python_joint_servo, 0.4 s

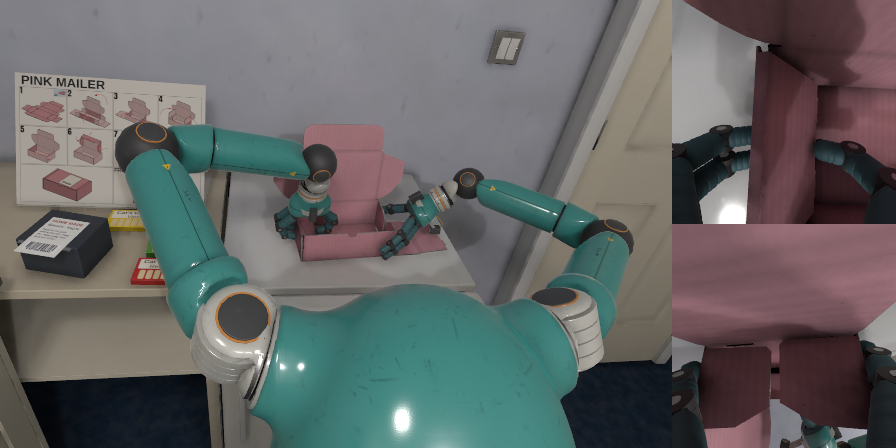R joints 96 76 -58 101 -51 53 37, 541 -86 24, 2 80 -60, -100 3 0, 126, tips 0 -85 140, 12 76 146, -12 81 142. L joints 140 62 -95 114 -91 76 -2, 533 96 27, 35 2 -94, 9 -100 1, 44, tips 0 34 131, 12 -27 130, -12 -27 131. Torso joints 320. Base. Camera -311 214 627, 81 -18 -55, -15 -98 11
right.servo_j([1.670, 1.319, -1.017, 1.769, -0.891, 0.929, 0.645])
right.gripper.move(0.126)
right.move_thumb(0.000, -0.085, 0.140)
right.move_index(0.012, 0.076, 0.146)
right.move_middle(-0.012, 0.081, 0.142)
left.servo_j([2.445, 1.077, -1.657, 1.995, -1.594, 1.323, -0.035])
left.gripper.move(0.044)
left.move_thumb(0.000, 0.034, 0.131)
left.move_index(0.012, -0.027, 0.130)
left.move_middle(-0.012, -0.027, 0.131)
torso.move(0.320)
base.move(0.000, 0.000, 0.000)

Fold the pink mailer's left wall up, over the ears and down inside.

right.servo_j([1.670, 1.318, -1.018, 1.769, -0.891, 0.930, 0.645])
right.move_thumb(0.000, -0.084, 0.141)
right.move_middle(-0.012, 0.081, 0.143)
left.servo_j([2.434, 1.092, -1.663, 2.011, -1.608, 1.315, -0.034])
left.gripper.move(0.041)
left.move_index(0.012, -0.028, 0.130)
left.move_middle(-0.012, -0.022, 0.131)
